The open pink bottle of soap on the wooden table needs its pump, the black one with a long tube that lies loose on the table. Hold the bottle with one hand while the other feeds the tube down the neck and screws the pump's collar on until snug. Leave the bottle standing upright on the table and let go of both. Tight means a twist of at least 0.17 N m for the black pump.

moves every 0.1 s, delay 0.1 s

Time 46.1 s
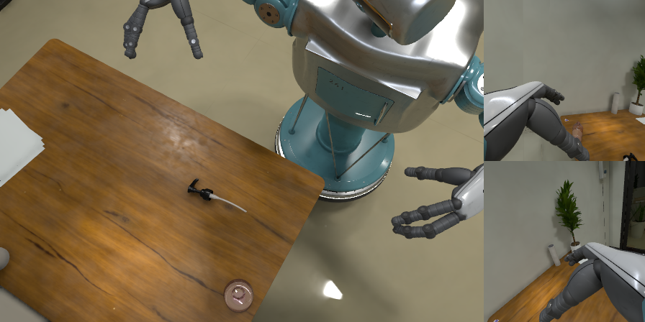C566 R469640366497558418400505507096t515488623i521606624m504606625e468639464 L569657305421559517541531586096t515512623i521394624m504394625e672685310

hold
Re504497503
Re510493507
Re514489510
Re517488511
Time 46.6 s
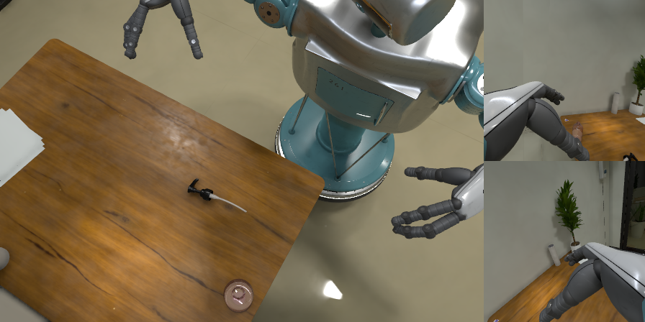C566 R469640366497558419400505507096t515488623i521606624m504606625e470638466 L569657305421559517541531586096t515512623i521394624m504394625e672685310

Re519487511
Re520487511 Lt500499500i500501500m500501500
R495502500500498498500e509497509 L497501501500500499500t500494501i500506501m500507500
R488506502499496495500 L492503503500499498500t500489501i500509501m500512500
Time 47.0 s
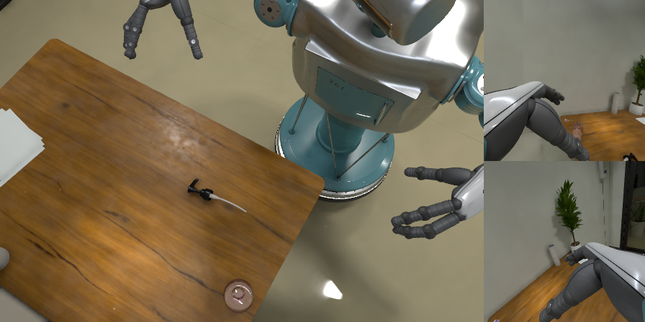C566 R469640366497558418400505507096t515488623i521606624m504606625e478632471 L569657305421559517541531586096t515511623i521395625m504394625e672685310

R473512502499492489500 L484506505500499496500t500492501m500511500
R461518502498488484500 L477509507500499494500t500494500i500505500m500505500
R453527500496484481500 L471511509500498492500t500497500i500502500
R450536495493481480500 L466513511500497490500t500491501i500505501m500502500
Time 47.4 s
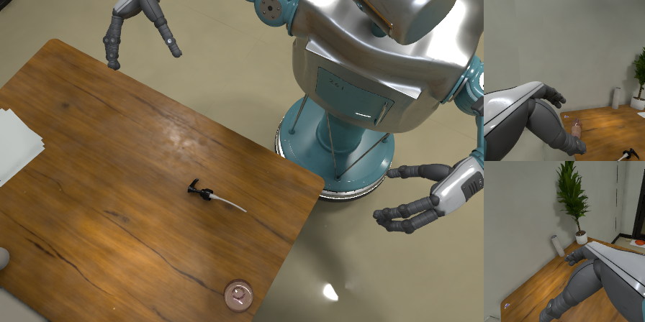C566 R458646367519554418403523492096t515488623i521606624m504606625e469646472 L562660308425564516542528587081t515501624i521405625m504405625e663684304

R454543486490479482500 L462515512500497489500t500499500i500501500m500501500
R461547479487479485500 L459516513500497488500i500501500
R471548471485480488500e491547481 L458516513500497488500
R480548466485483490500e494542476 L457517514500497488500
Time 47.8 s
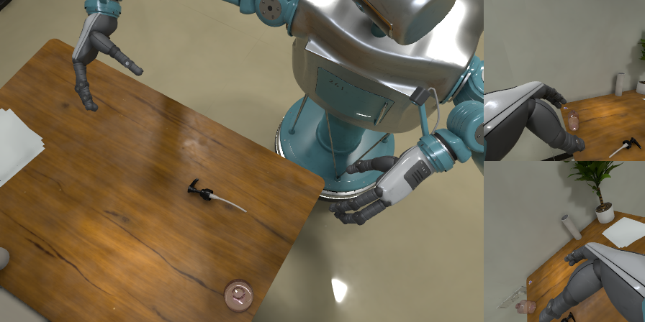C566 R441664360556531423420542458096t515488623i521606624m504606625e456679465 L545667313436576513542520588077t515499625i521407626m504406625e640679296

R489546461485486493500e495554460 L459518514500497489500
R497546455485487495500 L459520513500497489500
R506544452487489497500 L461522512500498490500
R513540452489490499500 L463524512500498491500
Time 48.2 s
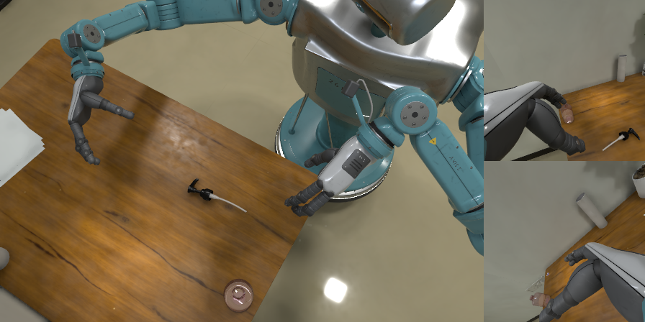C566 R437683343574508433436538433096t515488623i521606624m504606625e454701449 L528676319450586510541513590078t515499624i521407626m504406625e616673296

R519537453490492501500 L465527511500498492500e463499511
R523535452491493502500 L465530511501498493500e467497512
R527532453492494503500 L466531511500498493500e473489512
R530531453493494504500 L468531511500499493500e474485514
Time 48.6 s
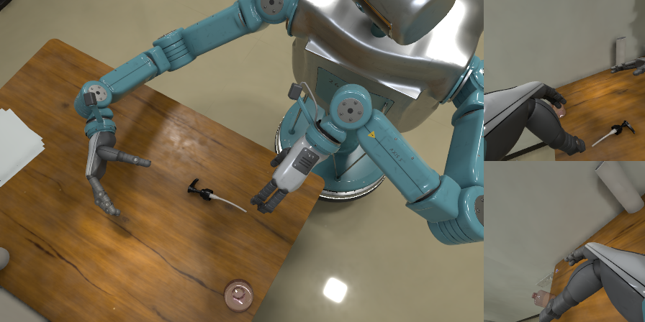C566 R446699323582500443445526421096t515488623i521606624m504606625e459715429 L513688324461592510540507592078t515499624i521407626m504406625e599672301

R533529455493495506500 L468532511500499494500e471494516
R537527456494495507500 L468533510500498494500e469505517
R540525458495495509500 L469531509501498494500e470507519
R543523459496495510500 L472528509501499494500e473500520
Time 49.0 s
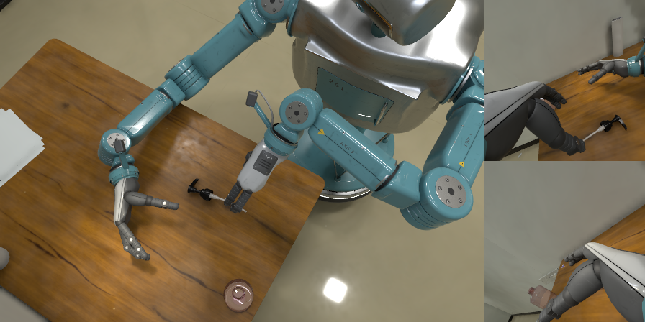C566 R463712301587504451451512414096t515488623i521606624m504606625e469723407 L498704329472596509538503593078t515499624i521407626m504406625e583670311

R542521462496495509500 L475525509500499495500e477498519
R537520465496496508500 L478522507500499496500e479501518
R527515473497498507500 L484517505500499497500e484505514
R518508483499499505500 L489511504
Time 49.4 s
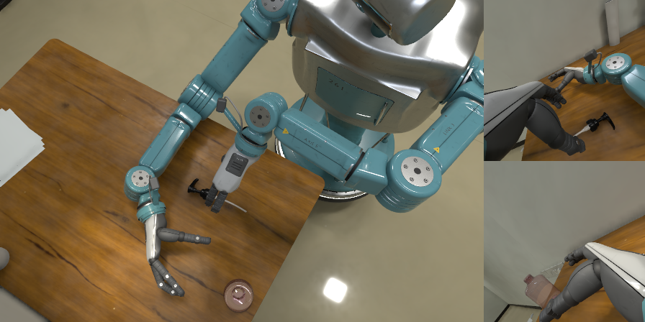C566 R478720288589511456456502410096t515488623i521606624m504606625e476723396 L489712332478597509536500593078t515499624i521407626m504406625e576670317

R509505492500499502500 L494506502
R503502497 L498502500500500500500
hold
L500500501
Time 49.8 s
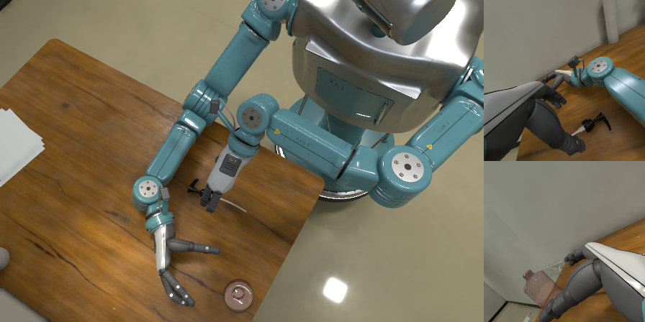C566 R481722284589514457457500410096t515488623i521606624m504606625e479723392 L487715332479597508536500593078t515499624i521407626m504406625e573672320

hold
hold
L499503500t500496500i500503500m500504500
L497507500t500495500i500504500m500505500
L495512501t500495500i500504500m500505500
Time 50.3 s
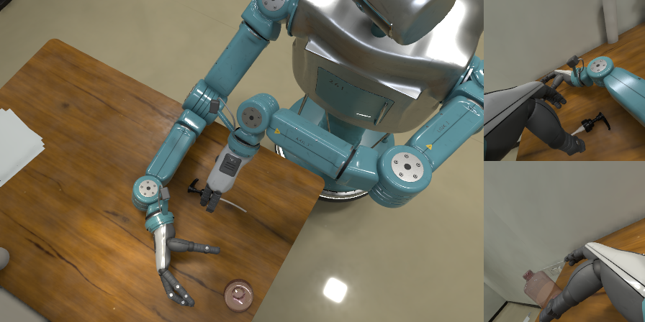C566 R481722285589514457456500410096t515488623i521606624m504606625e479723392 L487715333479597508536500593077t515499624i521407626m504407625e573672320

L494517501t500495500i500504500m500505500
L493522502t500495500i500504500m500505500
L493524502t500495500i500504500m500505500
L493522502t500495500i500504500m500505500
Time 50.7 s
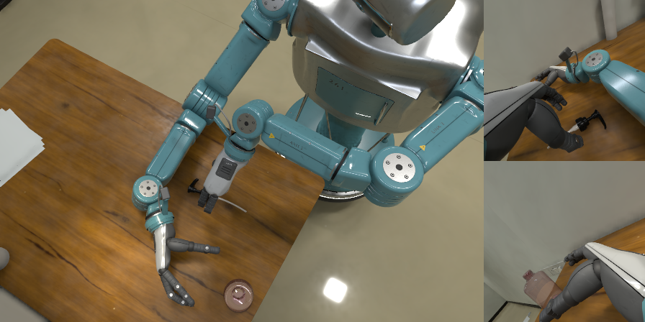C566 R481722285589514457456500410096t515488623i521606624m504606625e479723392 L484724333479597508536500593063t515492624i521413626m504414625e570678322

L495520501t500496500i500504500m500505500
L496515502t500496500i500505500m500505500
L498511501t500496500i500504500m500505500
L499507500t500496500i500505500m500505500
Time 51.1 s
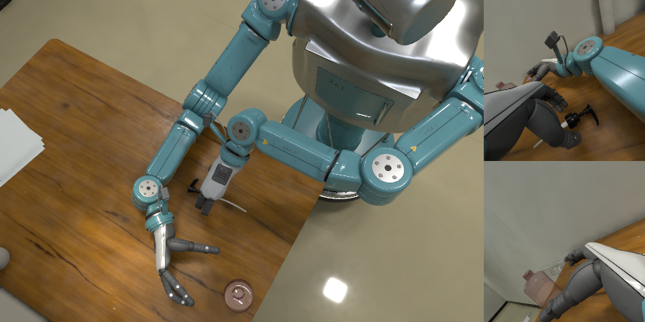C566 R481722285589514457456500410096t515488623i521606624m504606625e479723392 L482731334479597508536500593054t515488624i521417626m504420625e569681324

L499504500t500496500i500505500m500505500
Lt500496500i500505500m500505500
Lt500496500i500505500m500505500
Lt500496500i500506500m500505500
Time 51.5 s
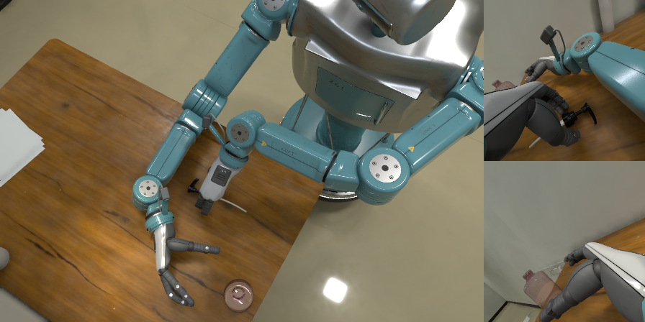C566 R481722285589514457456500410096t515488623i521606624m504606625e479723392 L482733334479597508536500593044t515483624i521423626m504426625e569682324

Lt500496500i500506500m500505500
Lt500496500i500506500m500505500
Lt500496500i500506500m500505500
Lt500496500i500506500m500505500
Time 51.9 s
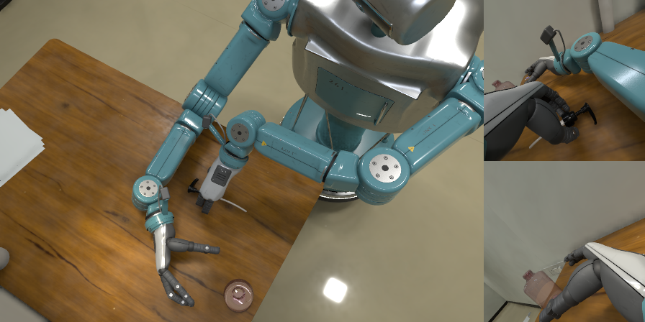C566 R481722285589514457456500410096t515488623i521606624m504606625e479723392 L482733334479597508536500593033t515479624i521430626m504432625e569682324

Lt500496500i500506500m500505500
Lt500499500i500506500m500505500
Lt500495499i500504499m500502499
Lt501484496i500509497m500504498
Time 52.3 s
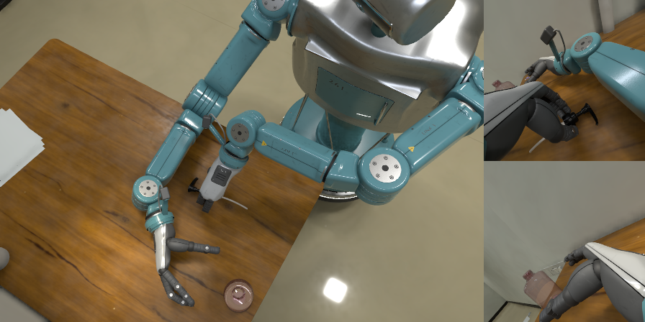C566 R481722285589514457456500410096t515488623i521606624m504606625e479723392 L482733334479597508536500593026t516477625i521436626m504436626e569682324

R500498500 L500499501t502474492i499513494m500506496e501506501
R500491500499500500500e508494497 L500492501t502473491i499515494m500507496e503518506
R501481501e515484494 L500482501499500500500t502473491i499517494m500509496e504524513
R501476501e516475493 L501476500t502474492m500509497e504520521
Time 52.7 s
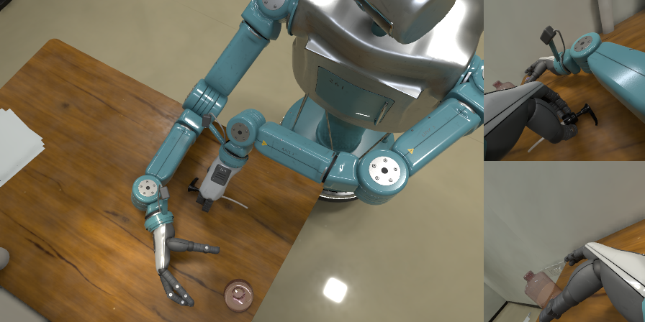C566 R481720285589514457456500410096t515488623i521606624m504606625e480721392 L482731334479597508536500593022t516474624i521437625m504437625e569686325

R500476501500500501500e515470493 L501477500e504514525
R500482500e514469492 L500483500e503511528
R500490499501500500500e512473492 L499490499e501512529
R500499499e508486494 L500498499500500500500e500515524
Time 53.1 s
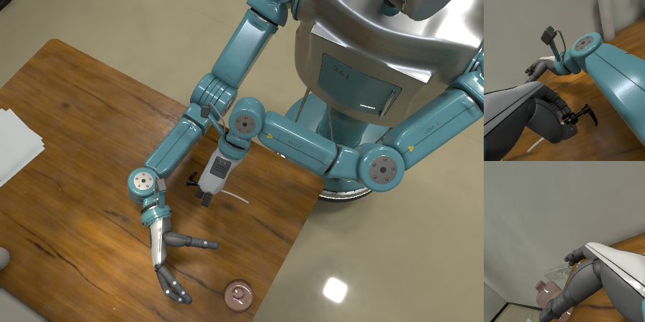C566 R481710285589514457456499410096t515488623i521606624m504606625e487710388 L482721334479597508536500593022t515474624i521437625m504437625e571692335

Le500512512
hold
hold
hold
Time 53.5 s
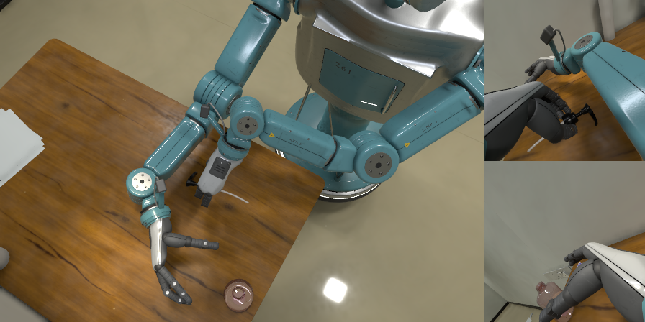C566 R481711285589514457456500410096t515488623i521606624m504606625e489706387 L482721334479597508536500593022t515474624i521437625m504437625e571696342

Rt500504501i500497501m500496500 L503495498501499504500
Ri500495501m500495500 L509490496502499508500e514507484
Rm500495500 L518482493503499515500e527510470
Rt500506500i500494500m500495500 L525475490505498521500e539511461
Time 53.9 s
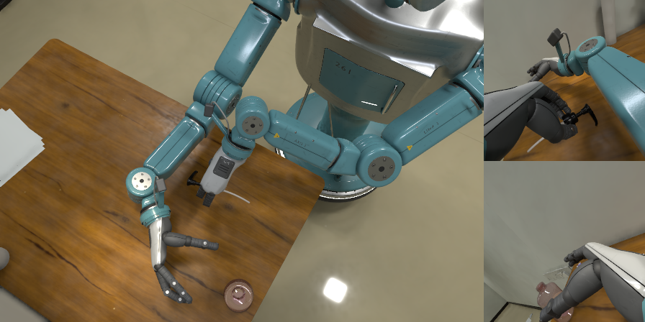C566 R481710285589514457456500410096t515491624i521603625m504603625e489706387 L484719333473596509536501593022t515474624i521437625m504437625e573698338

Rm500495500 L532469487507498526500e549512459
Rt500505501i500498500m500499500 L537465486507498529500e555518467
R502502499500501500500t500513501i500492501m500495500 L539464486507498531500e556525480
R503504499t500501500i500499500m500498500 L538464486508498532500e555528491
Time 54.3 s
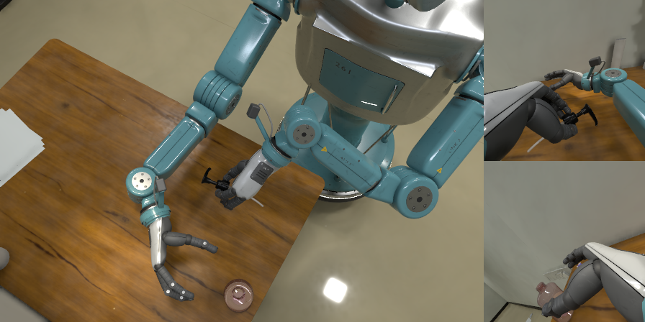C566 R481710285589514457456500410086t515497624i521597625m504598625e489706387 L495705328440579515532506595022t515474624i521437625m504437625e593704323

R506508498500503500500 L537464485508497532500e551532503
R508511498500504500500t500494499 L537464485507497532500e547532511
R510514498500505499500 L536464485507497532500
R511516497500506500500 L536464485507497532500
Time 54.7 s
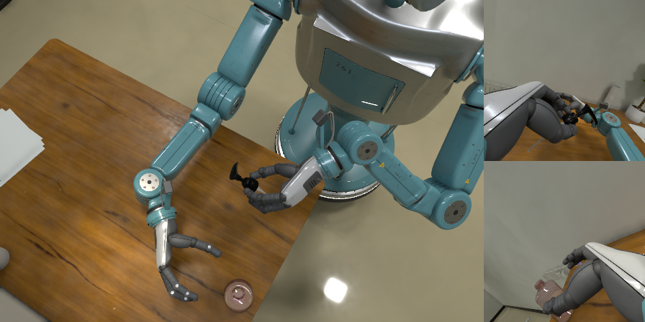C566 R483713284587514453453500412082t515499624i521595625m504596625e491710388 L510689322411541519525508597022t515474624i521437625m504437625e615717322

R512517497500506500500 L535465486507497533500
R512517497500505500500 L534466486507498532500
R511516497500505500500 L530469487507498529500e514520527
R509513498500505500500 L525473488506498525500e504517526
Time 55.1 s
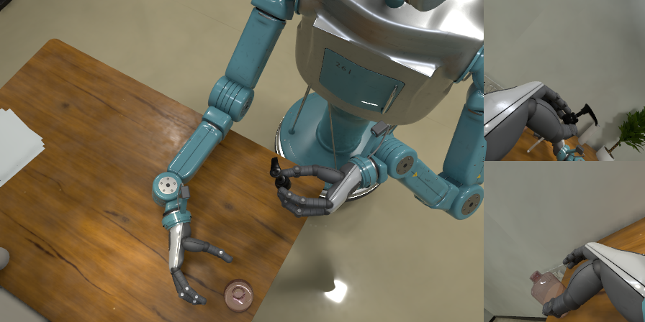C566 R488720282583514446446500416083t515498624i521596625m504596625e497717391 L525672316402495518518507598022t515474624i521437625m504437625e628727332

R507509498 L517481492504498518500e498513522
R504506499500502500500 L511488495502498512500e496508515
L505494497501499506500e497505508
L501499499e498502503
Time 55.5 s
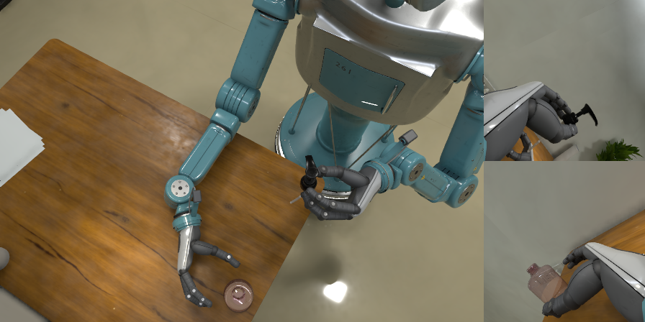C566 R491725281580514442442500419083t515498624i521596625m504596625e501720392 L533662312407467514513505599022t515474624i521437625m504437625e629732340

R500500499
hold
R500500500
R500500500t500504500i500497500m500497500
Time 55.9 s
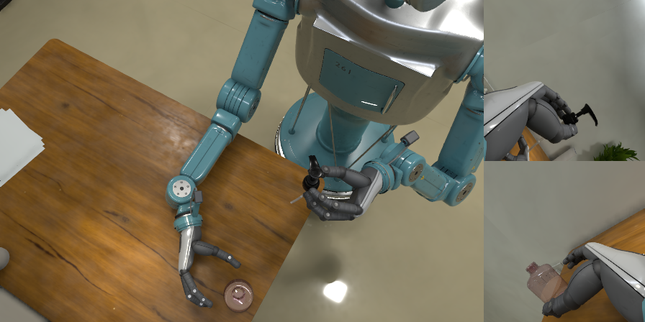C566 R491725281580514442441500419083t515498624i521596625m504596625e501720392 L533661312407465514513505599022t515474624i521437625m504437625e629733341

R504501498t500506500i500495500m500495500
R508501494i500495500m500495500
R515502489t500505500i500495500m500495500e503497495
R521504485t500506500i500494500m500495500e501495494
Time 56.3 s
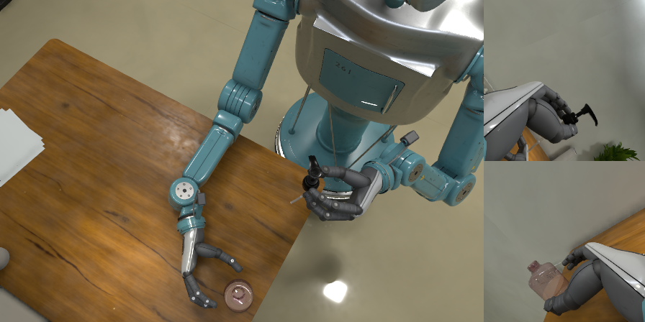C566 R494725279580514442441500419073t515503624i521591625m504591625e502720391 L533661312407465514513505599022t515474624i521437625m504437625e629733341

R525505483m500495500e502493492
R526504482t500505500i500495500m500495500e503492490
R522503485t500505500i500495500m500495500e503492490
R516503489t500505500i500495500m500495500e503494492
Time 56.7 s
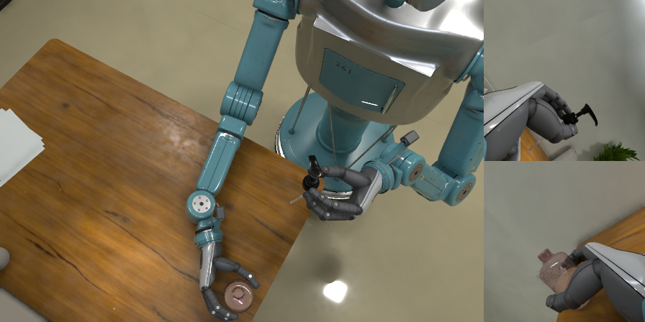C566 R504727272580514442441500419061t515509624i521585625m504585625e503717388 L533661312407465514513505599022t515474624i521437625m504437625e629733341

R509502493t500505500i500495500m500495500e501495495
R505501496t500504500i500495500m500495500e499497497
Rt500504500i500495500m500495500
Rt500504500i500495500m500495500
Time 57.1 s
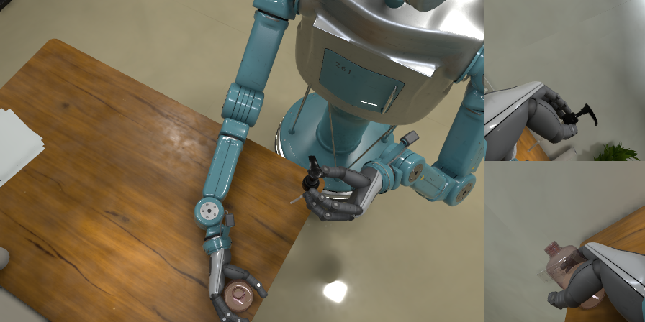C566 R508728269580514442441500419050t515514624i521579625m504579625e503715385 L533661312407465514513505599022t515474624i521437625m504437625e629733341

Rt500504500i500495500m500495500
Rt500504500i500495500m500495500
Rt500504500i500501500m500495500
Rt500498500i500502500m500495500
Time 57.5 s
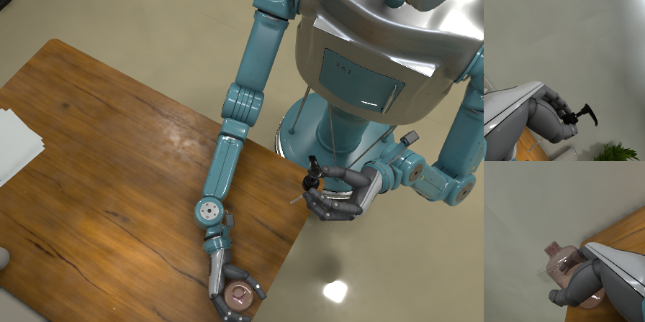C566 R508728269580514442441500419040t515518624i521573625m504573625e503715385 L533661312407465514513505599022t515474624i521437625m504437625e629733341

Rm500495500
Rm500495500
Rt500499500m500495500
Rm500495500
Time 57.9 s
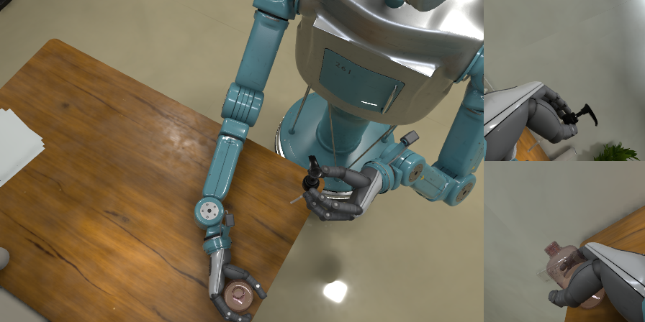C566 R508728269580514442441500419041t515516624i521576625m504567625e503715385 L533661312407465514513505599022t515474624i521437625m504437625e629733341

Rm500495500
Rm500495500
Rm500495500
Rm500495500
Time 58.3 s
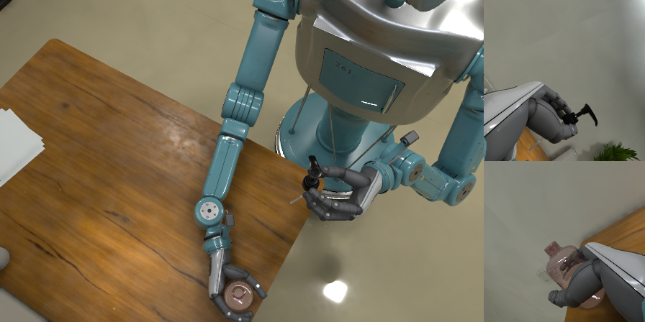C566 R508728269580514442441500419038t515516624i521576625m504561625e503715385 L533661312407465514513505599022t515474624i521437625m504437625e629733341

Rm500495500
Rm500495500
Rt500506500i500498500m500499499
Rt501516498i500491499m500497498
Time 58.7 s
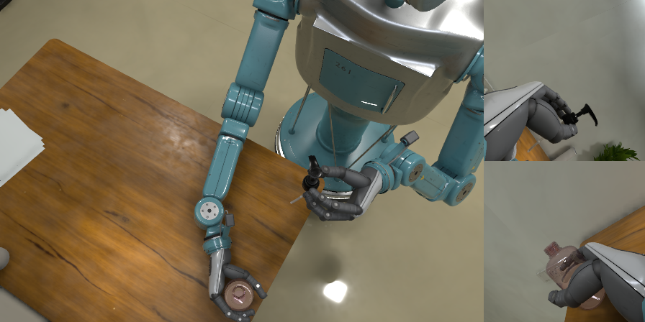C566 R508728269580514442441500419036t515516624i521576625m504556626e503715385 L533661312407465514513505599022t515474624i521437625m504437625e629733341

Rt502526494i500485497m500494496
Rt502525494i500485497m500492496
Rt501522494i499486497m500489496
R500497500i499490498m500489496
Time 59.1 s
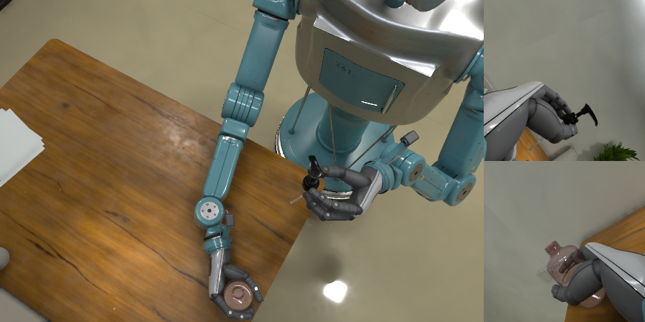C566 R508728269580514442441500419019t516527622i521567624m504555624e503715385 L533661312407465514513505599022t515474624i521437625m504437625e629733341

R500493500e494500503
R500486501e489500505
R502480503e486501508
R506479510499498500500e485505514
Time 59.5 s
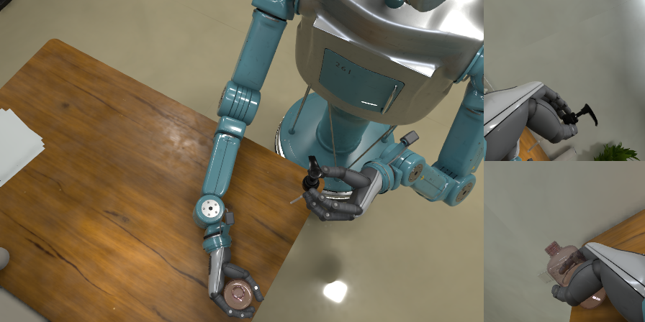C566 R508724269580514442441500419018t516526622i520565623m503553624e501715386 L533661312407465514513505599022t515474624i521437625m504437625e629733341

R512481519499497500500
R518484528500496500500
R523487535500494500500
R525489539500493499500
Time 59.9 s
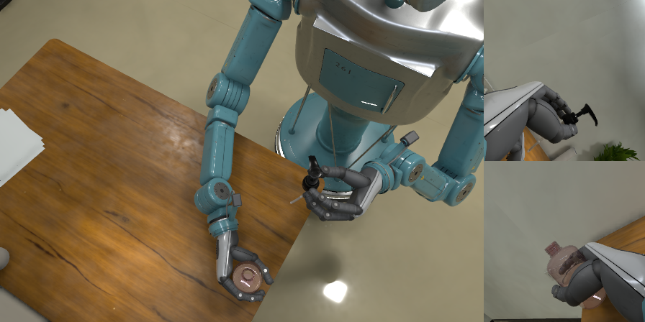C566 R514716279583514445445500417018t516526622i520565623m503553624e494719395 L533661312407465514513505599022t515474624i521437625m504437625e629733341

R526489540499493499500
R527489541499493500500
R526489540500494500500
R524490537500494500500
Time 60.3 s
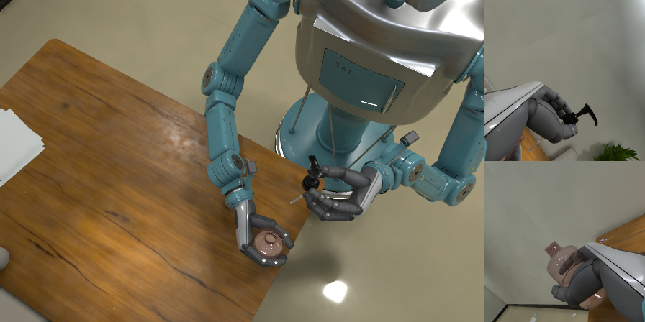C566 R526712296587514453453499412018t516526622i520565623m503553624e490725409 L533661312407465514513505599022t515474624i521437625m504437625e629733341

R520491531499494500500t500520495
R514494522499496500500
R509496514500497500500
R505498507
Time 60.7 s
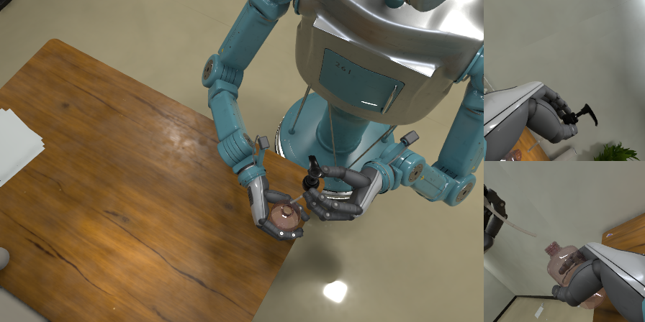C566 R534709308590513459458499409018t515526622i520565623m503553624e490728417 L533661312407465514513505599022t515474624i521437625m504437625e629733341

Lt501474491m501508497
hold
hold
L501503500500500501500t503468488i499520492m501510496
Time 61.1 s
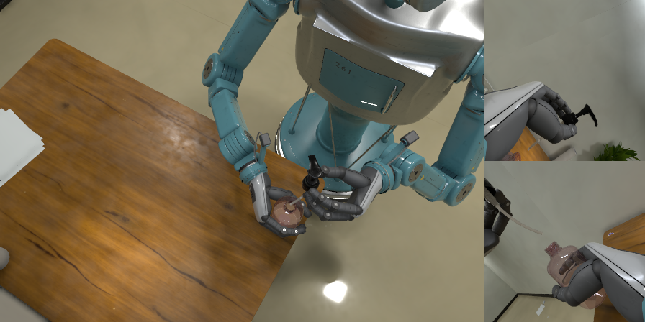C566 R534709309591513460459499409018t515526622i520565623m503553624e490728418 L533661312407465514513505599022t514474624i521437625m504437625e629733341

L502506501t504467488i499521492m501511496
L503512501501500502500t504467487i499521491
L502516501
L497521500500500501500
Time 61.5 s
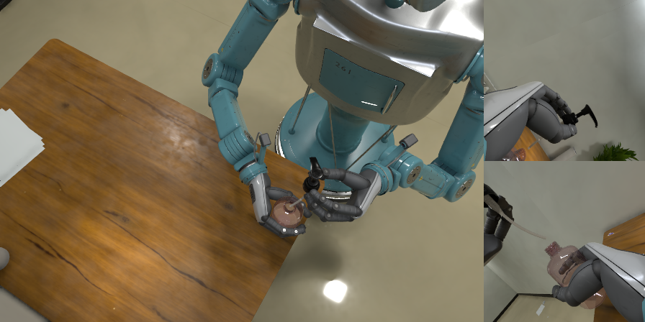C566 R534709309591513460460499409018t515526622i520565623m503553624e490728418 L534665312408463514513505599022t514474624i521438625m505437625e630734344

L493522499
L491523499
L491524500
L491525500
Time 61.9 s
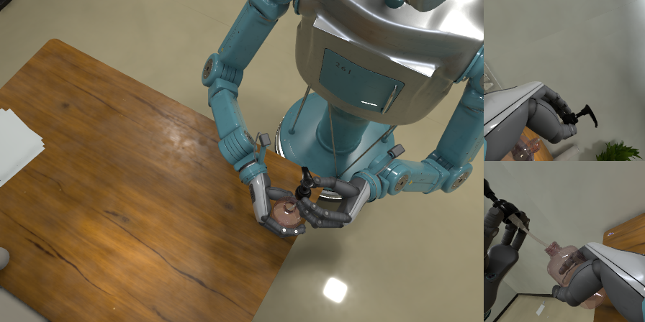C566 R534709309591513460460499409018t515526622i520565623m503553624e490728418 L531675312408463514513505599022t514474624i521438625m505437625e632737351

L493525500
L495523500
L497520500
L498515500t505467487
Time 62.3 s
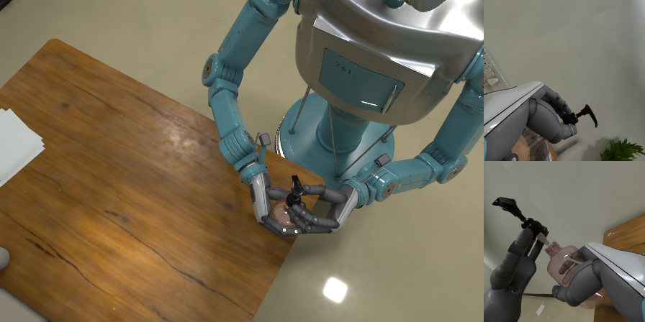C566 R534709309591513460460499409018t515526622i520565623m503553624e490728418 L529685312408463514513505599022t514474624i521438625m505437625e631739358

L499509499
Rt503522494i500490498m501492497 L500504500
hold
hold
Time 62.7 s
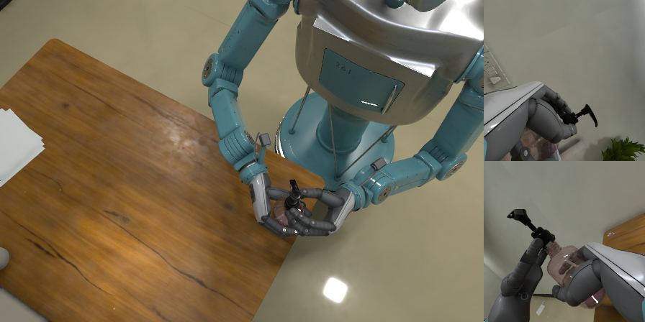C566 R534709309591513460460499409018t515526622i520564623m503553624e490728418 L528688312408463514513505599022t514474624i521437625m505437625e632740360

hold
Le502499496
Le505498491
Lt506467487e507497488
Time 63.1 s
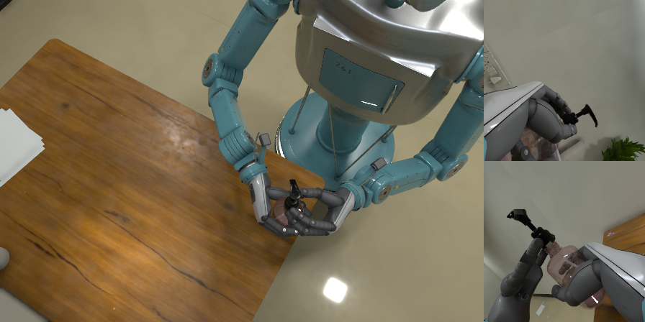C566 R534709309591513460460499409018t516526622i520564623m503553624e490728418 L528688312408463514513505599022t514474624i521437625m505437625e632740360

Le508496486
Le508495485
Le509494483
Le509493481
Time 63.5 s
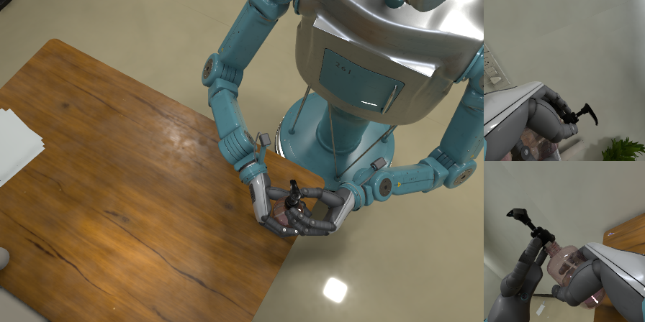C566 R534709309591513460460499409018t516526622i520564623m503553624e490728418 L528688312408463514513505599022t516474624i521437625m505437625e635738354

Le510491479
L500500501497500498500
L499501502493500496500
L499502502493500496500
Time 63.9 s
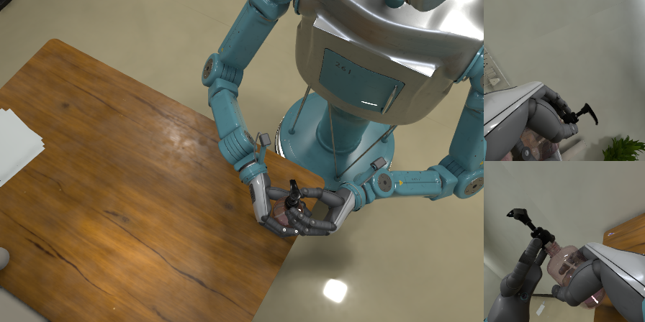C566 R534709309591513460459499409018t516526622i520564623m503553624e490728418 L528689312407465515513508599022t517474624i521437625m505437625e639735346

L500503500495500497500
L501502499497499499500
R500500500500501500500 L501501499499497500500
R500500500500502500500 L500502500501492501500
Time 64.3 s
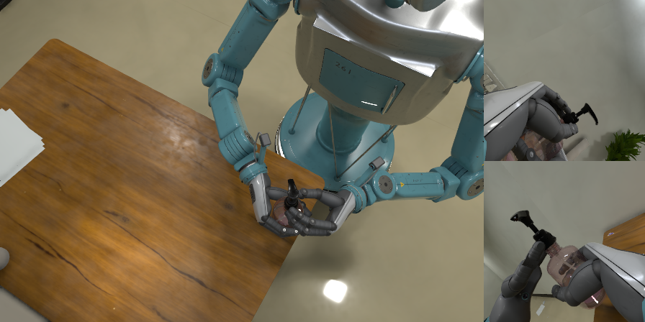C566 R534709309590513460459499409018t516526622i520564623m503553624e490728418 L528690312406469516512514598022t517474624i521437625m505437625e640734345

R500499500500503500500 L501502501502487502500e484512528
R499499499500505500500 L501502502503480503500
R499499499500506500500 L501501503505474504500e461514559
R500499500500507500500 L499502505508470504500e455507557
